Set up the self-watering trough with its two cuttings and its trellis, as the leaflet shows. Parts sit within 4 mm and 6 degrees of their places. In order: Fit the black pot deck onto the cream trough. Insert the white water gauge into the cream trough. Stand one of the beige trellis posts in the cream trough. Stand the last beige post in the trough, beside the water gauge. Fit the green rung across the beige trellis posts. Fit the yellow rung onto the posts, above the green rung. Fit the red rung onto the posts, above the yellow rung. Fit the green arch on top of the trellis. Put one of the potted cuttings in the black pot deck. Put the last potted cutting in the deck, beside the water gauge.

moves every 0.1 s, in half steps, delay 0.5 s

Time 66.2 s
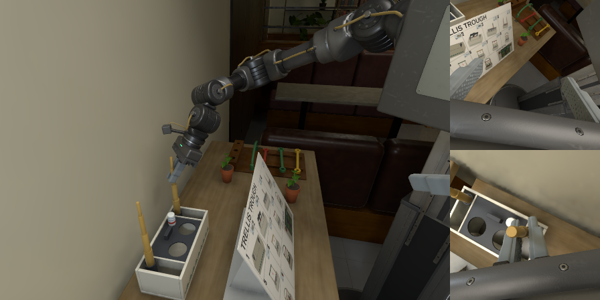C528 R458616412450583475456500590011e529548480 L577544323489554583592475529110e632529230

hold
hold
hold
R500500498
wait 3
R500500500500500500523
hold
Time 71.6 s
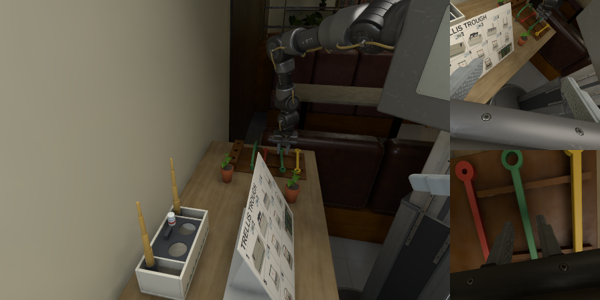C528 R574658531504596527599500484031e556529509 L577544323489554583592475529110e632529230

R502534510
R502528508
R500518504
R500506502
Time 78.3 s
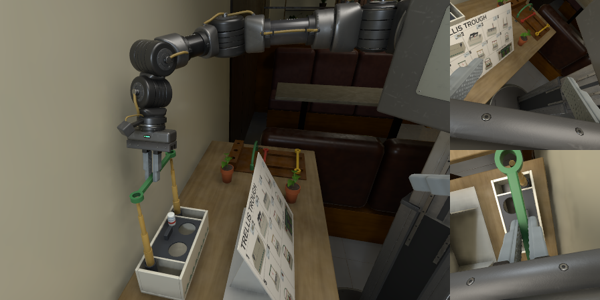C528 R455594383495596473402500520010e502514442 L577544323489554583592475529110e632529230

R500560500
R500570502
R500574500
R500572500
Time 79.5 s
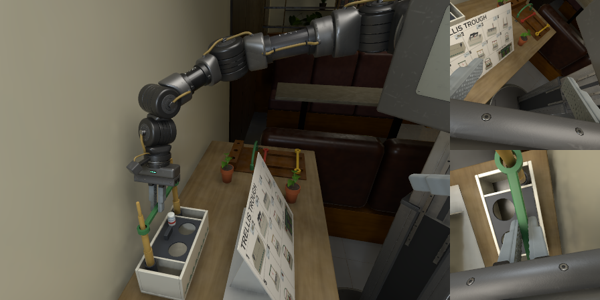C528 R455620383494596472402500520010e504529437 L577544323489554583592475529110e632529230

hold
R500520500
R500542498
R502558498
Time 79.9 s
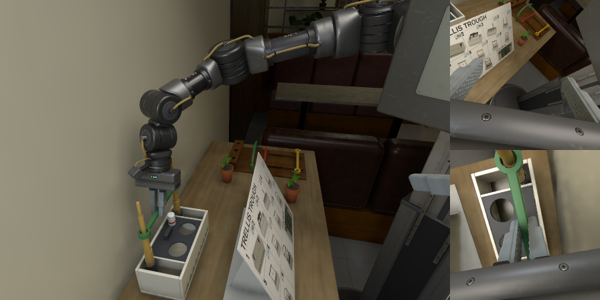C528 R455623383494596472402499520010e504531436 L577544323489554583592475529110e632529230

R498554498
R500544500
R500530502500500500521
hold
R500504500
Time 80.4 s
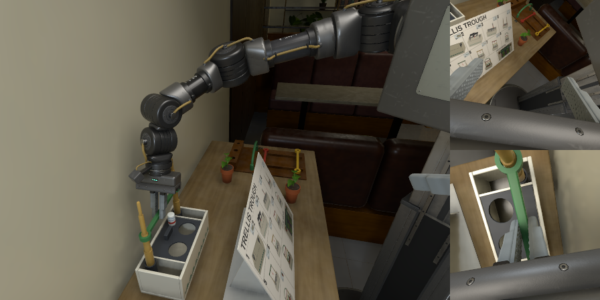C528 R455627383494596472402500520010e504533434 L577544323489554583592475529110e632529230

hold
hold
hold
R500472500
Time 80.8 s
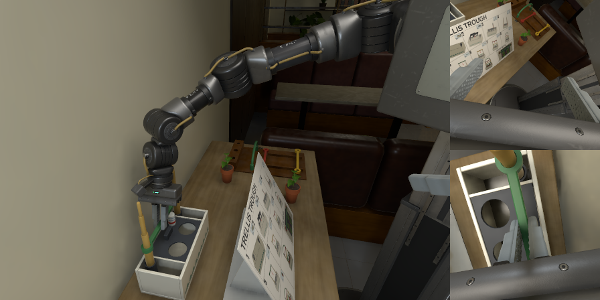C528 R455636383494596473402500520010e506538429 L577544323489554583592475529110e632529230

R502444502500504500500
R510412508500514500500
R528400520498526500500
R548396538496534502500
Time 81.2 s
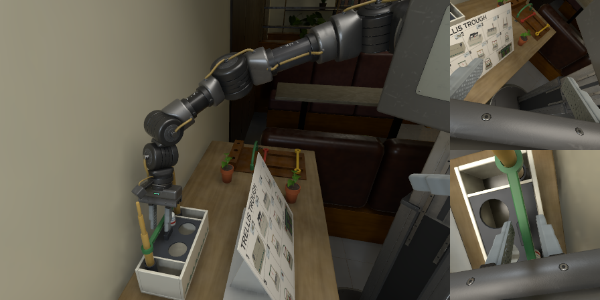C528 R455636383494596472402500520031e506539428 L577544323489554583592475529110e632529230

R568406560496540502500
R582426580496544500500
R588448592496546500500
R588472600496550500500
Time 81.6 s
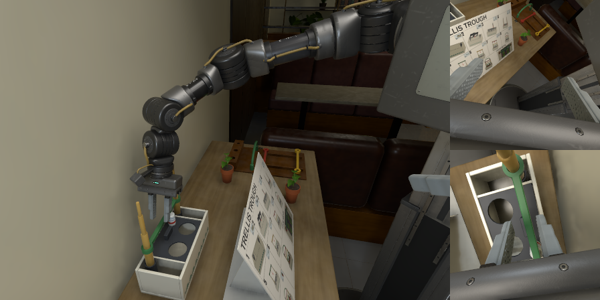C528 R456625383492596473403500526031e505533435 L577544323489554583592474529110e632529230

R588486606496554502500
R584500608496558502500
R582508610496562502500
R576516606496562504500
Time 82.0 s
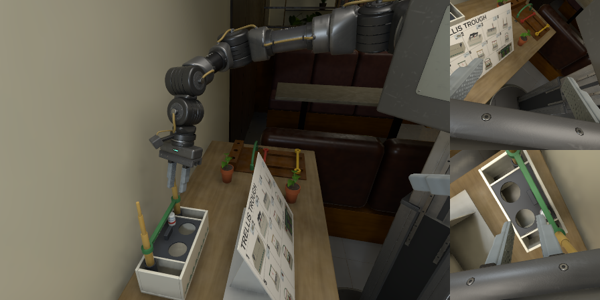C528 R471607398482595474416499555031e512524467 L577544323489554583592475529110e632529230

R572520604498564504500
R568524598498562504500
R566526596498564504500
R562528592498562504500
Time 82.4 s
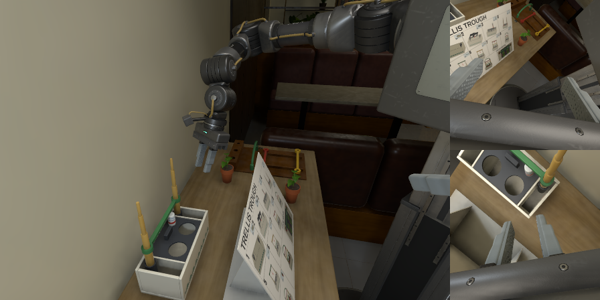C528 R485605416473594479439499579031e521520483 L577544323489554583592474529110e632529230

R562532590500562504500
R562534590502562504500
R562534588502562506500
R564534588502564506500
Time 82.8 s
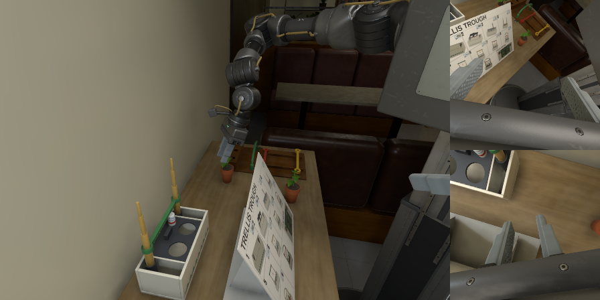C528 R500609436463593492478500597031e533516496 L577544323489554583592475529110e632529230

R566536588502564504500
R568538588502564504500
R572542588502562504500
R576544588502562504500
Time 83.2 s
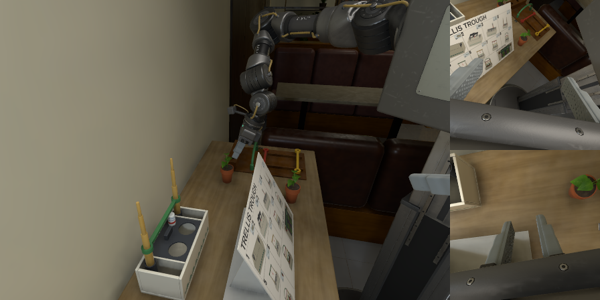C528 R512615454460591508520500598031e539513501 L577544323489554583592475529110e632529230

R580544592504562502500
R586548594504564502500
R592550594504562502500
R598552592504560502500
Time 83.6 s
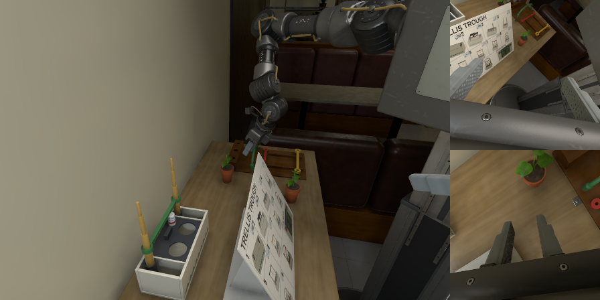C528 R527624473465590527563501577031e540514502 L577544323489554583592475529110e632529230

R600552588504556500500e498530494
R604554586502552500500e498538490
R604552580502548500500
R608552576502542500500
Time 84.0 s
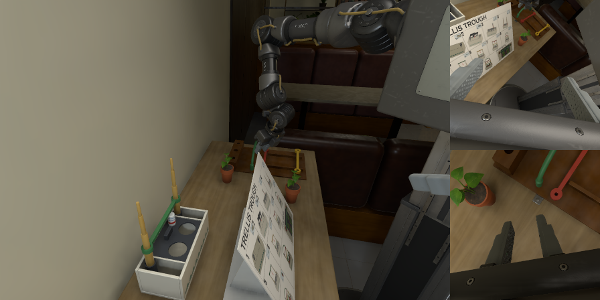C528 R543633491479588542590501544031e541519502 L577544323489554583592475529110e632529230

R610552574502540500500
R612550570502536500500
R608548562502532498500
R590542548502526498500
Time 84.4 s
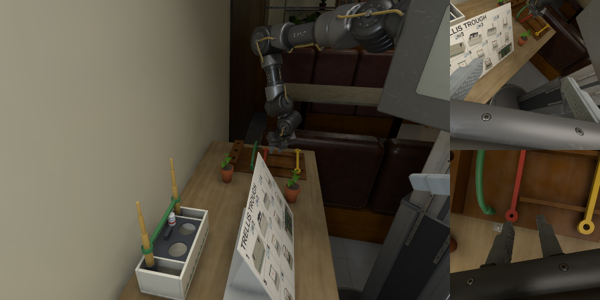C528 R561643506493588548599501513031e540524501 L577544323489554583592475529110e632529230

R564536534500520500500
R536520518500512500500
hold
hold
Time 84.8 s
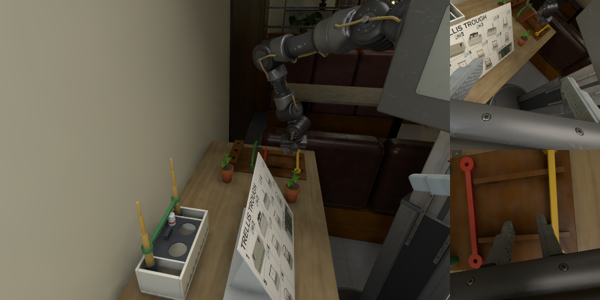C528 R582653520505587549599501487031e543535499 L577544323489554583592475529110e632529230

hold
hold
hold
R498500500
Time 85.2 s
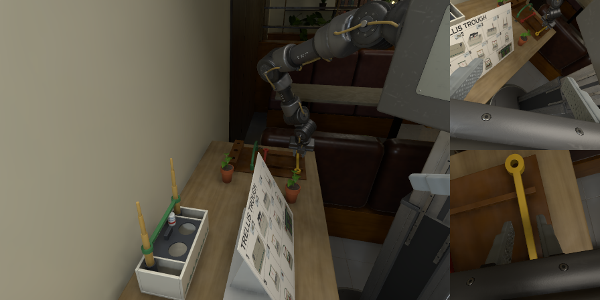C528 R594659526512587549597501475031e547545498 L577544323489554583592475529110e632529230

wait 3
R502512510
R502526518
R504534520
R504534516
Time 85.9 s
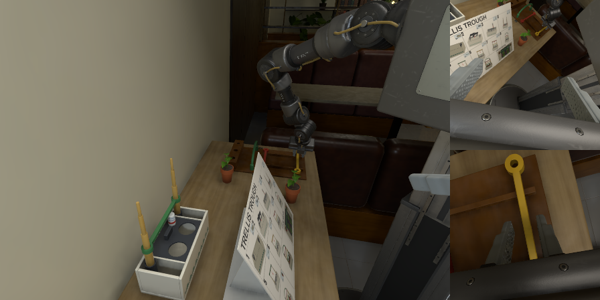C528 R593659526512587549597501475031e547544498 L577544323489554583592475529110e632529230

R504530516
R504526514
hold
R502506504
hold
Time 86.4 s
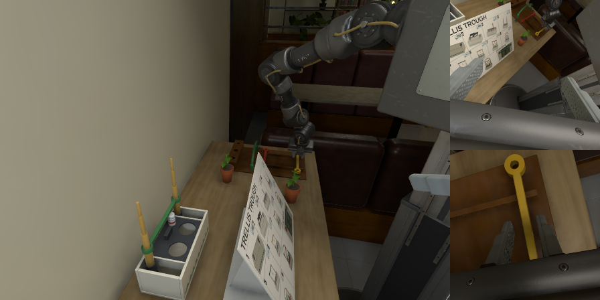C528 R594664529512587549597501475031e549549496 L577544323489554583592475529110e632529230

R500500500500500500468
hold
hold
hold
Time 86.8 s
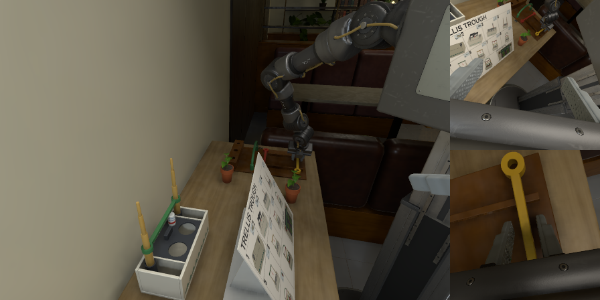C528 R594668531512587549597501475031e551553495 L577544323489554583592475529110e632529230

hold
hold
hold
hold
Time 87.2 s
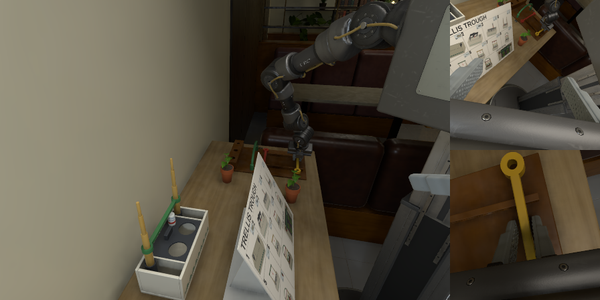C528 R594668532512587549597501475011e551553495 L577544323489554583592475529110e632529230

R496478498500496500500
R488454492500492500500
R464436476500482500500
R436430456500472500500
R414428440500462500500
R406430432500458500500
R402434426500454500500
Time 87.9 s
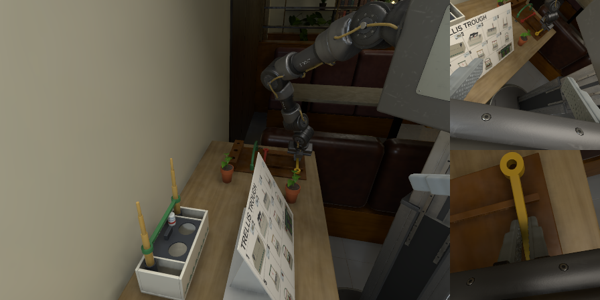C528 R594666531511586549597501477010e550549497 L577544323489554583592475529110e632529230

R398438422500450500500
R396440418500446500500
R396444416500444500500
R400446414500440500500
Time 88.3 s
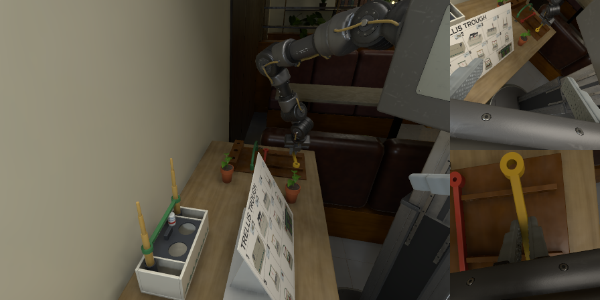C528 R583654524503586550600501493010e545537500 L577544323489554583592475529110e632529230

R402450414500438502500
R408454418500438502500
R410458418498436502500
R414460418498436500500
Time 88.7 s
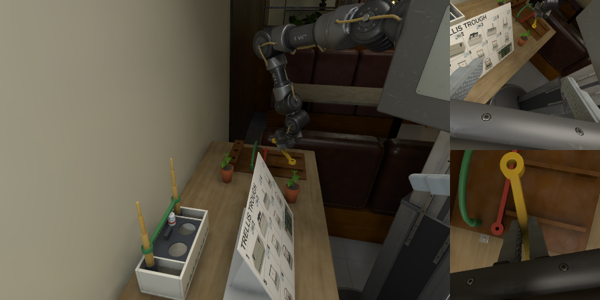C528 R561639507485586548595500530010e543521503 L577544323489554583592475529110e632529230

R418462420500436500500
R420464420500436502500
R424466420500438502500
R424466420498438500500e510476506
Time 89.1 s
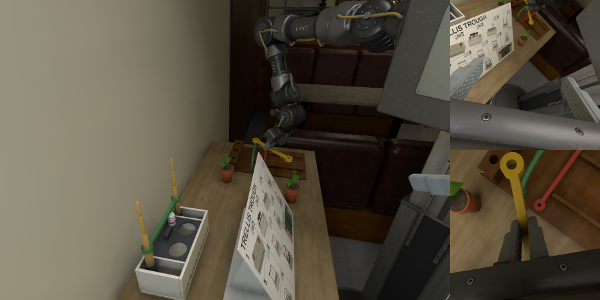C528 R545631493469586540579500561010e544515504 L577544323489554583592475529110e632529230

R426466420498436500500e512476508
R430466420500436500500e510480506
R432468418500436500500e504488502
R432468416500438500500
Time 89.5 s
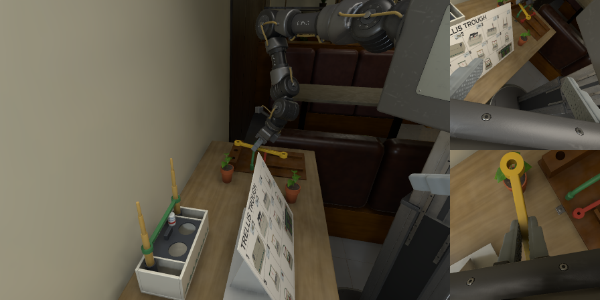C528 R527622476454586521541500591010e545510505 L577544323489554583592475529110e632529230

R428466414500438500500
R428466412500438498500
R426466408500438498500
R426466402500438500500
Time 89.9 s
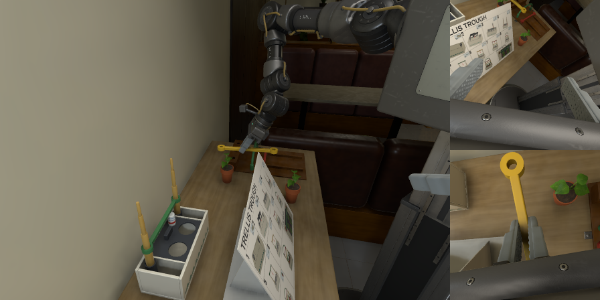C528 R515617462450586502505500600010e546506506 L577543323489554583592475529110e632529230

R424466398500440500500
R422464394500442500500
R420464392500444500500
R420466392500450500500
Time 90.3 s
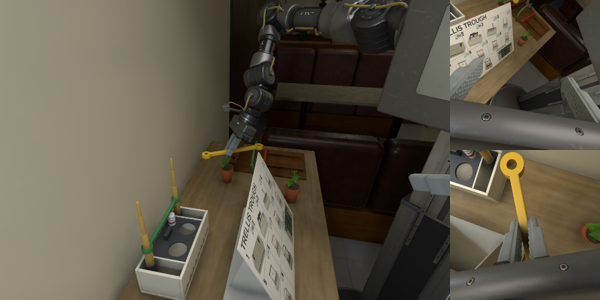C528 R499609443455587479458500591010e543507504 L577544323489554583592475529110e632529230

R422466394500454500500
R422466392500458500500e420526402
R422468392500462500500
R426474396500466502500
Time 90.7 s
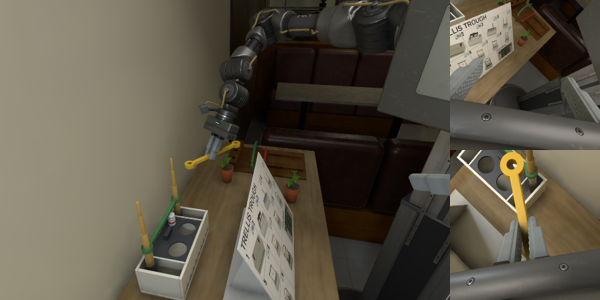C528 R486604426465587464429500570010e536513499 L577544323489554583592475529110e632529230

R432480402500470502500
R448490424502478502500
R464498448502486500500
R482502476500494500500
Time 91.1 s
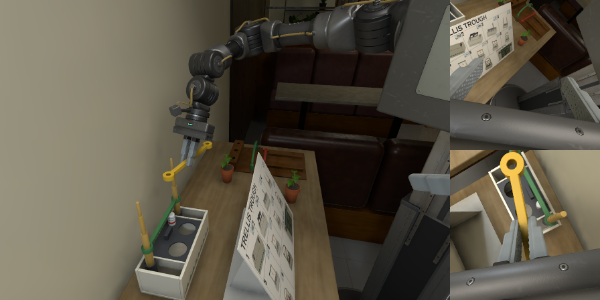C528 R470597405479587455410501543010e522521483 L577544323489554583592475529110e632529230

hold
R500500502
hold
hold
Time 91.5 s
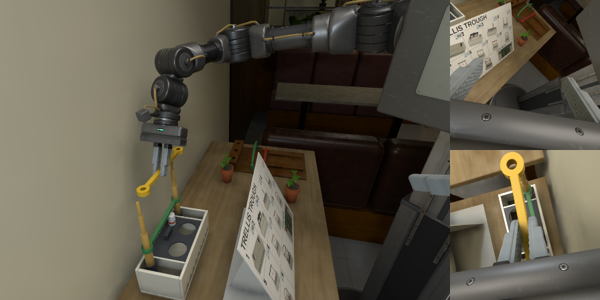C528 R456593384489587451403500522010e508522458 L577544322489554583592475529110e632529230

hold
hold
hold
R502500502
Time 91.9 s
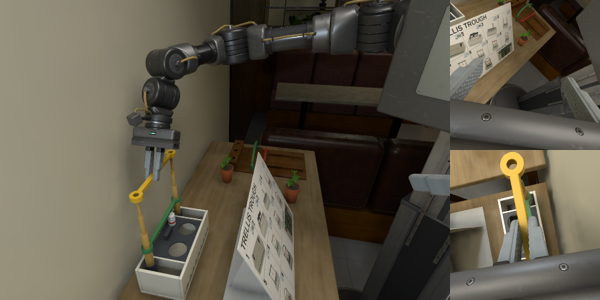C528 R455593383490587451402500521010e507522457 L577544323489554583592475529110e632529230

hold
hold
hold
R500502498
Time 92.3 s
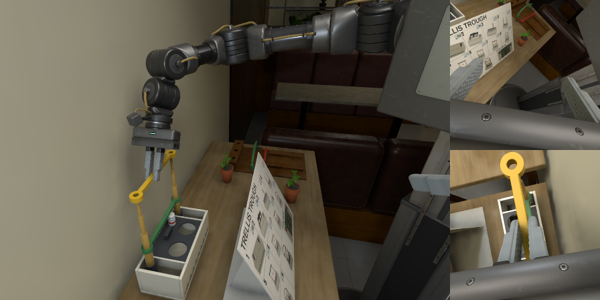C528 R454594382490587451402500521010e507522457 L577544323489554583592475529110e632529230

R500504498
R500516498
R500528500
R500542500
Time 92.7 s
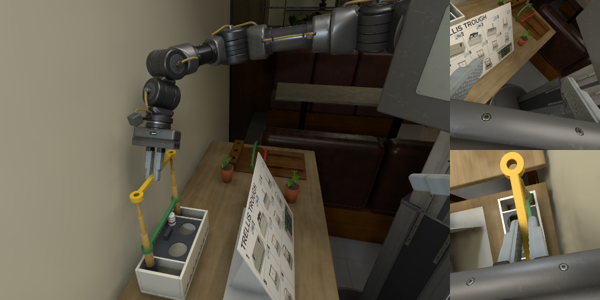C528 R455594383490587451402500521010e507523457 L577544323489554583592475529110e632529230

R500550500500500502500
R502544500
R500532500
R500522500500500500500
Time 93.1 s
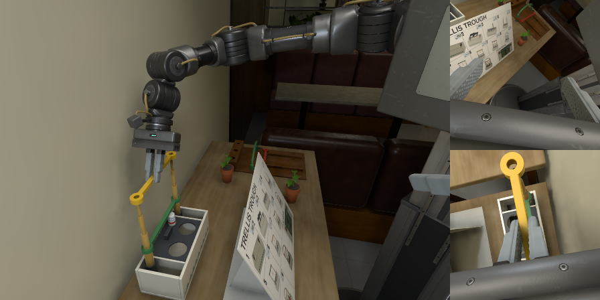C528 R455596382490587451402500521010e507523456 L577544323489554583592475529110e632529230

R502520500
R502512500
hold
hold
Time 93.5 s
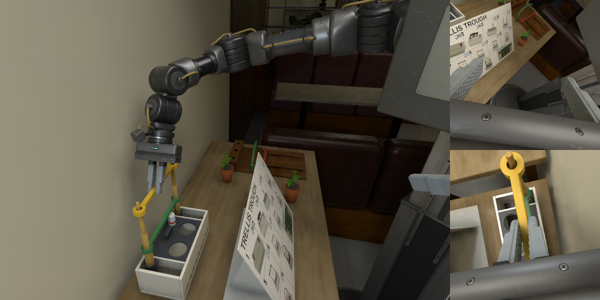C528 R455604382489587451402499521010e508527455 L577544323489554583592475529110e632529230

R500500500
hold
R500512500
R500532500
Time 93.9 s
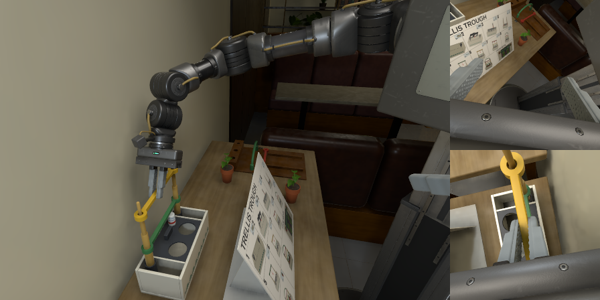C528 R455608382489587451402500521010e508529454 L577544323489554583592475529110e632529230

R500550500
R500556500
R498550500
R500538500
R500522500500500500521
hold
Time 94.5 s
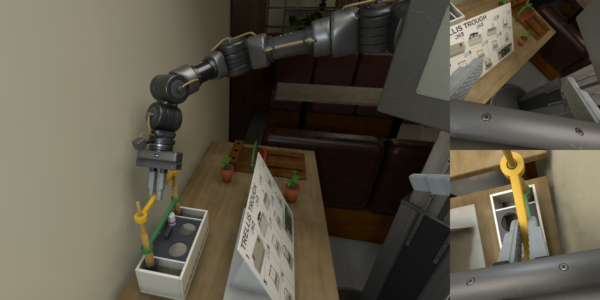C528 R455610382489587451402500521010e508531453 L577544323489554583592475529110e632529230

hold
hold
hold
hold
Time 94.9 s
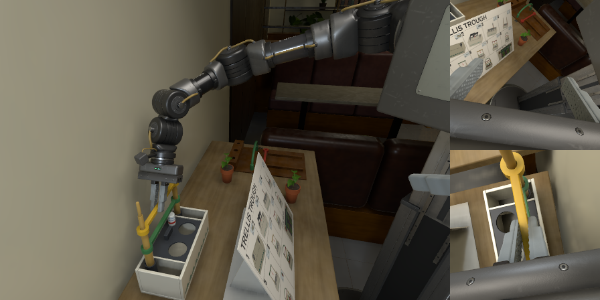C528 R454620382490587451402500521010e508536450 L577544323489554583592475529110e632529230

hold
hold
R502476506
R506454512500502500500
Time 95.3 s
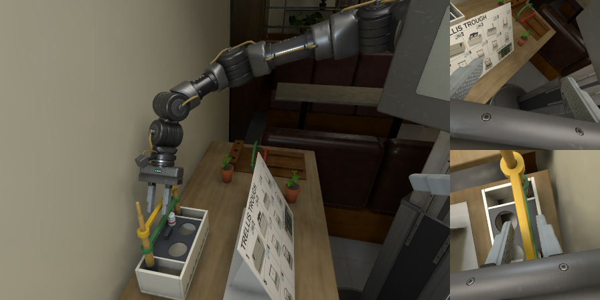C528 R454621382490587451402500521031e508536450 L577544323489554583592475529110e632529230

R520440520500514500500
R540440526500528500500
R564450546500538500500
R580464570500546500500
R586484594500550500500
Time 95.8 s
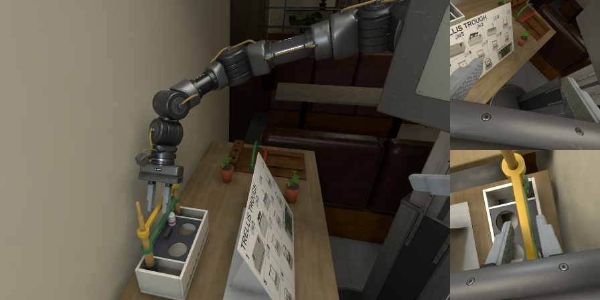C528 R454619383490587451402500521031e508535450 L577544323489554583592474529110e632529230

R582498606500554500500
R576510614500556498500
R570518614500558498496
R564522610500560498500
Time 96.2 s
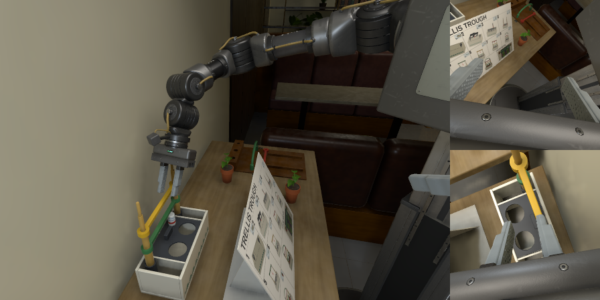C528 R463608390480587454408500539031e512530465 L577544323489554583592474529110e632529230

R560524604500562498500
R552524598500562498500
R550526594502562498500
R548526590502562500500
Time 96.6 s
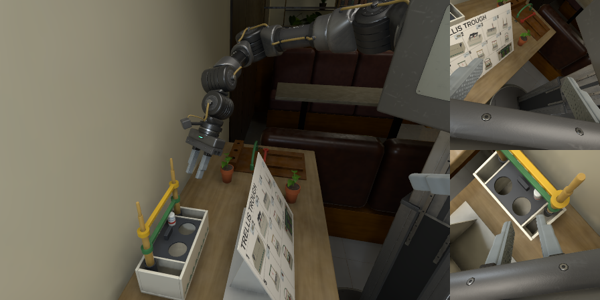C528 R479608411465587465429499570031e525525486 L577544323489554583592475529110e632529230

R546526588502562498500
R544526584500564498500
R546526582500564498500
R546526582500564498500
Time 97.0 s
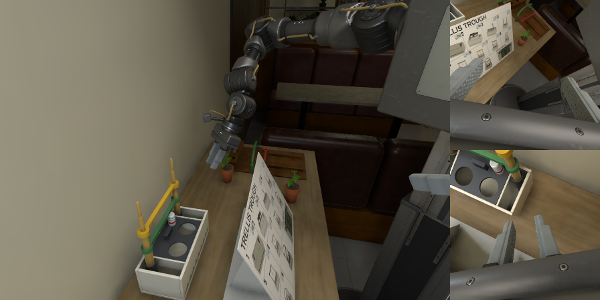C528 R490612431455587482464500593027e534518496 L577544323489554583592475529110e632529230

R546528582500562498500
R548528580500564498500
R548530580500564498500
R548530578498564498500
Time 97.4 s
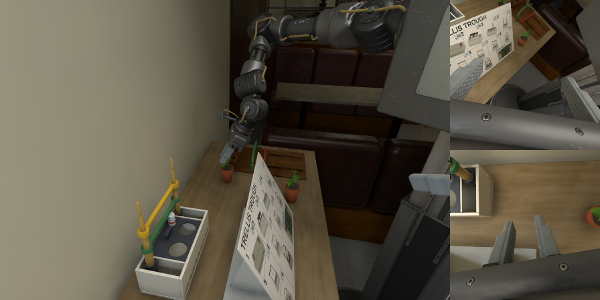C528 R499617448452588503506500600027e537517499 L577544323489554583592475529110e632529230

R550532578498562498500
R554532580498562498500
R558534582500564498500
R560536584498564498500
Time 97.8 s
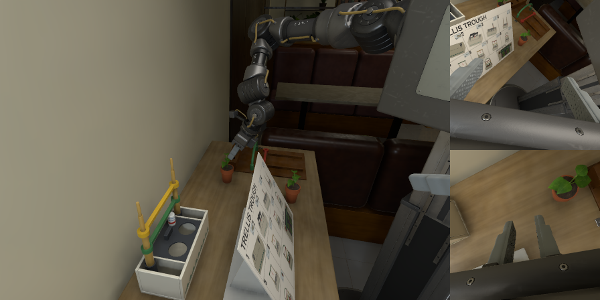C528 R509623464459588522547500588027e537518499 L577544323489554583592475529110e632529230

R562540584498562498500
R566546592498562498500
R570552592496562500500
R574558596496558500500
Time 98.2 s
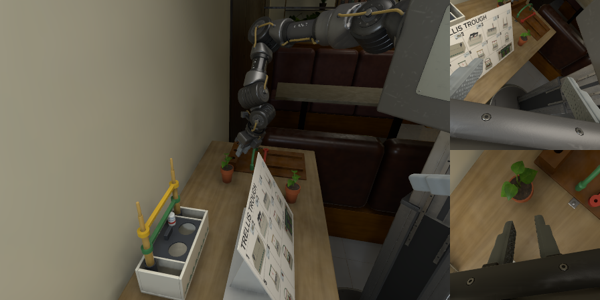C528 R520630481474589537582500557027e538520499 L577544323489554583592475529110e632529230

R574564594496552500500
R570572588498544500500e502536494
R560574580498536500500
R538566556498524500500
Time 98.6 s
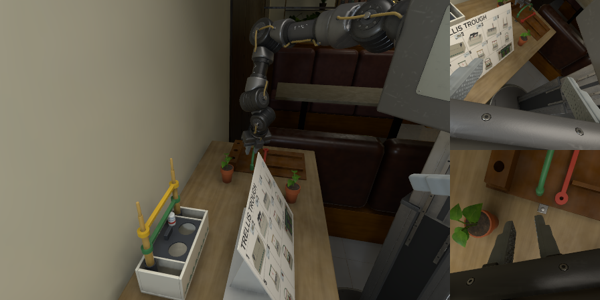C528 R531638496490590542597500522027e539520500 L577544323489554583592475529110e632529230

R524552538498516500500
R510528516
hold
hold
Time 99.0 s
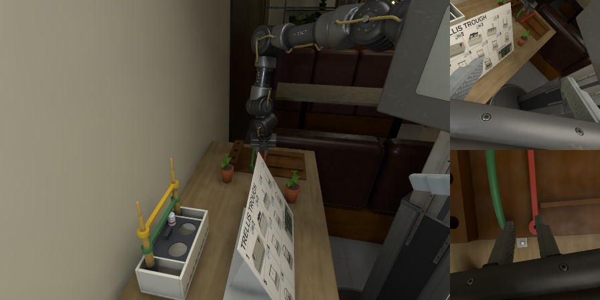C528 R547653516505591541599501486027e541527500 L577544323489554583592475529110e632529230

R500500498
hold
hold
hold
